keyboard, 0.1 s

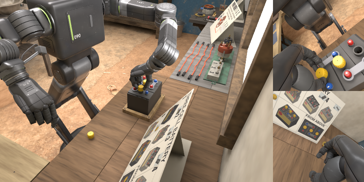R -258 434 422, 0 100 0, 81 0 -59, 20, tips 15 22 124, 15 72 126, 6 44 74, -10 41 66, -21 39 59. L 29 520 719, -1 100 0, 87 0 -50, 18, tips 14 -29 124, 24 -62 125, 6 -63 125, -10 -43 56, -22 -42 51. Base. Camera 671, 1 61 80, 100 -2 0

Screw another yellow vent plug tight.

R> x1 L> e3 x15
